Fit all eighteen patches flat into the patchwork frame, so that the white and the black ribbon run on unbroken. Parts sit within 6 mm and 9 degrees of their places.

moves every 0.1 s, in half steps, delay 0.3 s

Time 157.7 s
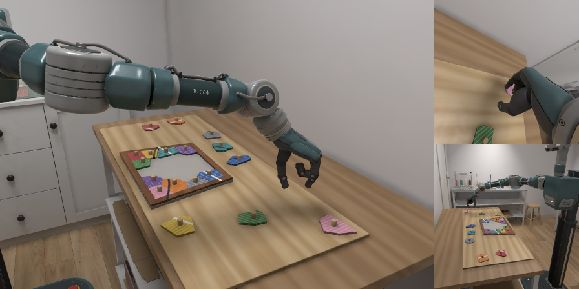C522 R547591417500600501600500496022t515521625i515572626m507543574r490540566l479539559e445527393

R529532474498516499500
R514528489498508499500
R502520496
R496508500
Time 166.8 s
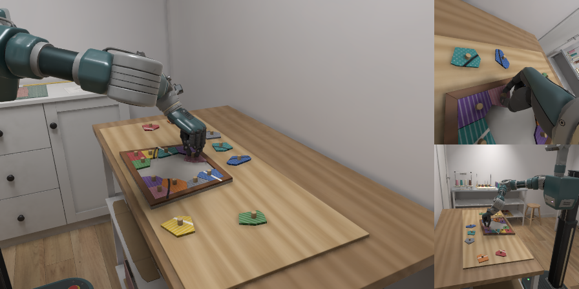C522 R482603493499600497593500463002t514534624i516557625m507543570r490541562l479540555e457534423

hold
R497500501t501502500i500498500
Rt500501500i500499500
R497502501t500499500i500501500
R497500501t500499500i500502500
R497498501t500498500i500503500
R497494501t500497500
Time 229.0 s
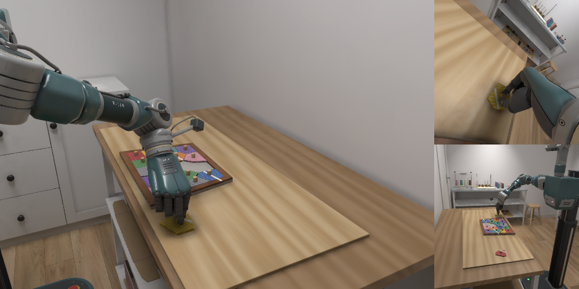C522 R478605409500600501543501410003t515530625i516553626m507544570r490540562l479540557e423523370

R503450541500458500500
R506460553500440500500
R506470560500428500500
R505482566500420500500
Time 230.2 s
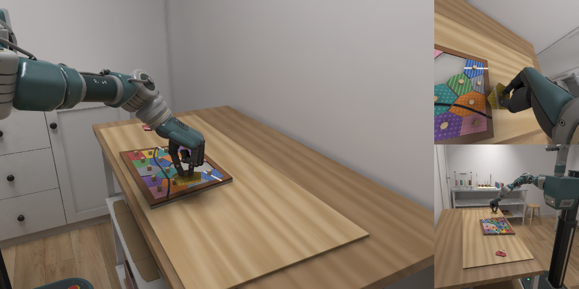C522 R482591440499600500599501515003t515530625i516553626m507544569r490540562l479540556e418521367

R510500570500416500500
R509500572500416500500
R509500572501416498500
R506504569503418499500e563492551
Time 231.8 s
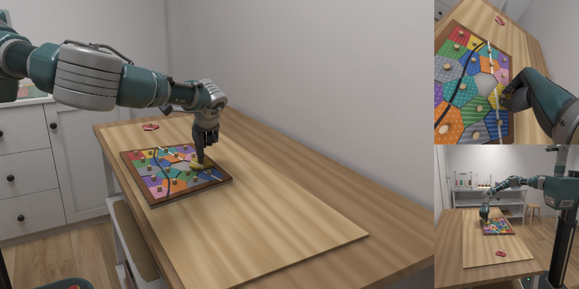C522 R487599477500600501490499599003t515530625i516553626m507544569r490540562l479540556e445527393

hold
R498500504498504499500
R498502505499506497500
R497504507499506497500
R497506503499504497500
R497506503
R497506501
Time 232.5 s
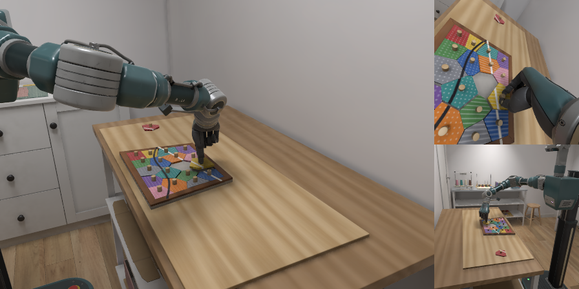C522 R487600478501600500493500600003t515530625i516553626m507544569r490540562l479540556e445527393

R499506502
R500506500
R503506499
R503504497
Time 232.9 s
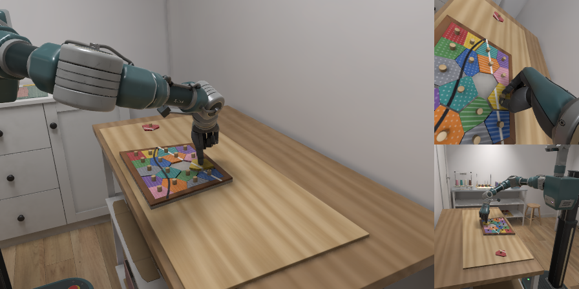C522 R487601478502600500494500600003t515530625i516553626m507544569r490540562l479540556e445527393

hold
hold
R497500501
hold
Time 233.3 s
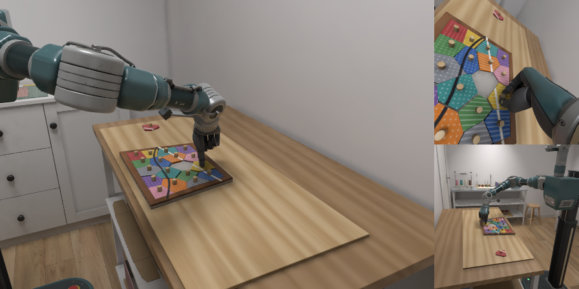C522 R488603478502600500494500600003t515530625i516553626m507544569r490540562l479540556e445528393

hold
hold
Rt501503499
R497500501t499500500
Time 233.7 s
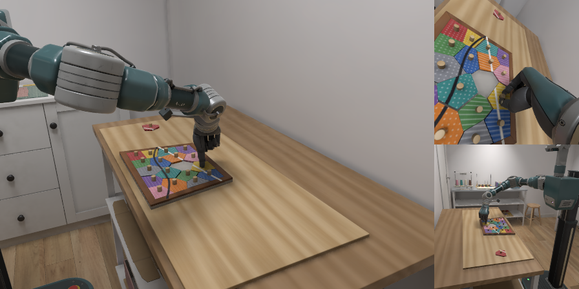C522 R488603478502600500494500600003t515530625i516553626m507544569r490540562l479540556e445528393

Rt500499500i500501500
Rt500499500i500503501
R498498499t500498500i499504501
R498494499t500498500i499505501
R497488501t500493499i498514500m500500502r500500502l500500501
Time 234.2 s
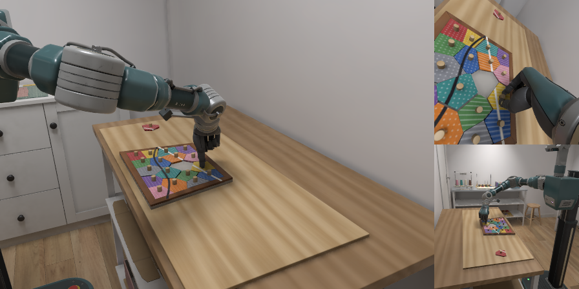C522 R488603478502600500494500600005t515528625i517552626m507544569r490540562l479540556e446528393

R497482503t500489500i498518500m500500503l500500502
R496470505500502500500t500491500i499516499m500500503r500500502
R492460512500504500500t500497500i500507499r500500502
R481454531501510498500t500502500m499500502l500499501
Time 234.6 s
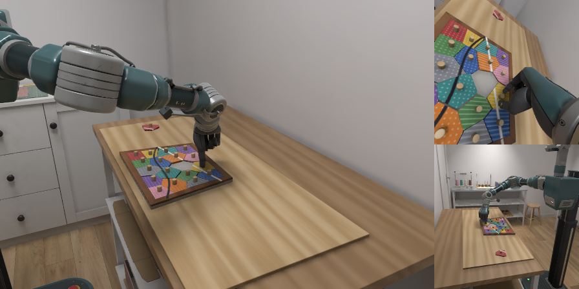C522 R489602478502600500494500600015t515523625i515562627m507544571r490540563l478540557e445528393

R470460552500518500500t500504499e507472508
R454470576500528500500t500503500r500500501
R447480592500534500500l501500501
R440490602500538500500
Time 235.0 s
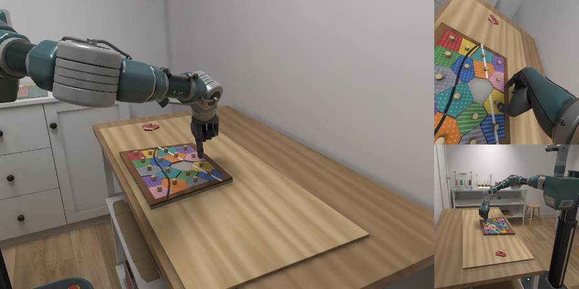C522 R486593483502600500501500600024t515519625i515572626m506544574r490540565l478539559e446524393

R436496607500538500500
R434498611502540501500
R433498612502542501500
R435498613502544501500
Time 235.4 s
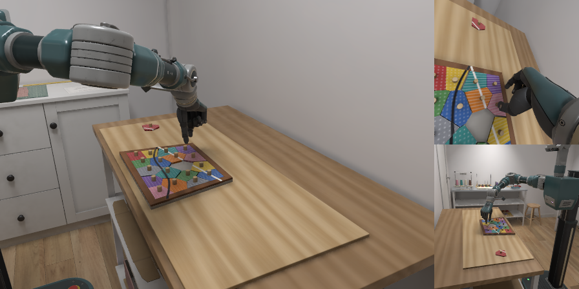C522 R475591502501600499525501597022t515521625i515572626m506544574r490540566l479539560e452519403

R435498613503544499500e527548614
R436498611503542499500e519548627
R436498611501542498500e510540637
R436498611500542500500e499524651
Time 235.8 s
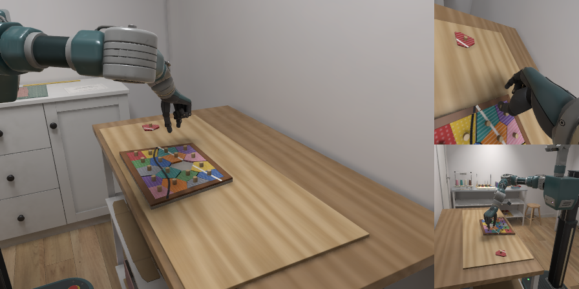C522 R464591522500600499548501588022t515521625i515572626m506544574r490540566l479539560e457522418

R433500612500542500500e487524650
R436502607503540499500e473522646
R438504602503538499500e462522637
R449510589501534498500e456520621
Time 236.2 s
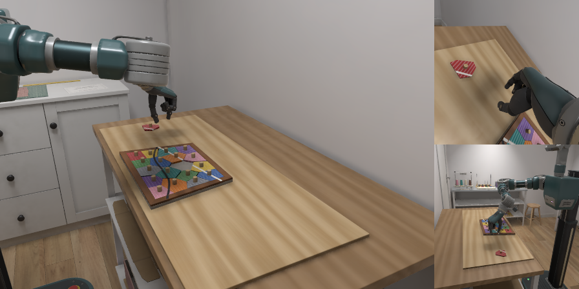C522 R450591547500600499574500568022t515521625i515572626m506544574r490540566l479539560e459531453

R455520574500528500500e454522600
R469528554500520500500
R477532536500512500500e469532543
R488530517501506498500e478542519
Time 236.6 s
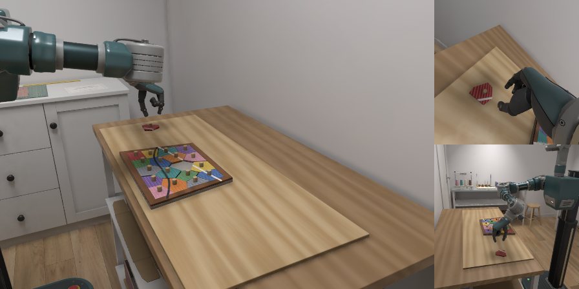C522 R439593565500600500588500548022t515521625i515572626m506544574r490540566l479539560e451535477

R493522506e488536503
Re495522498
hold
hold
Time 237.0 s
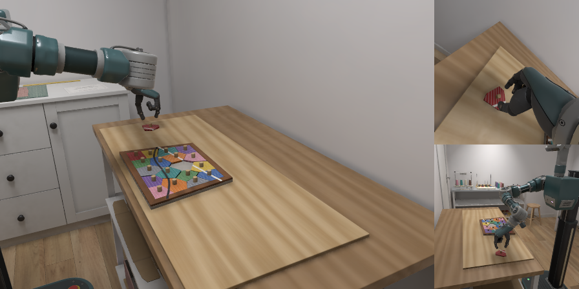C522 R437599570500600500590500543022t515521625i515572626m506544574r490540566l479539560e446540483

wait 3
R500500500
hold
hold
R498500499
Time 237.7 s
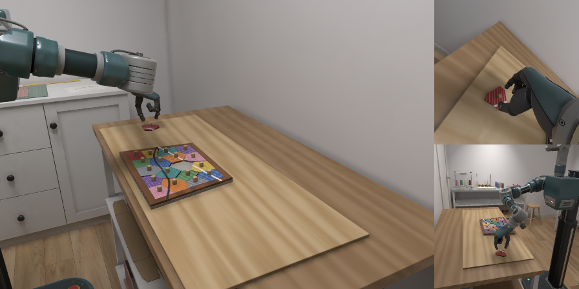C522 R436599570501600500590499543022t515521625i515572626m506544574r490540566l479539560e446543483

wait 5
R498508499t500506500i500493500
R498516499501500503500
R498522499t500506500i500493500
R498522499t500505500i500493500e493526497
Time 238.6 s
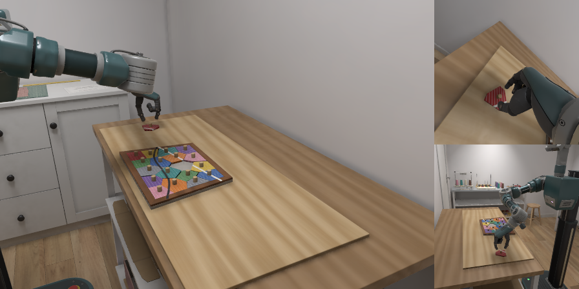C522 R437600570501600500590499543022t515521625i515572626m506544574r490540566l479539560e446543483

R496518498t500505500i501493500e491530496
R496514498t500505500i501493500e493526497
Rt500505500i501493500
Rt500505500i501493500
